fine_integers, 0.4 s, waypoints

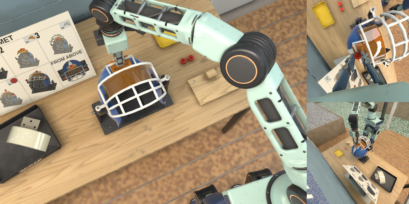R 583 342 1040, 0 1 -100, -100 -3 0, 24. Base. Camera 115 367 1976, 30 -9 -95, -29 -96 0
58317,34205,104001,-22457,21825,142,2381,0,0,0

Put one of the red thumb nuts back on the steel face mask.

58343,34203,103967,-10840,29445,72,9,5,-17,-1
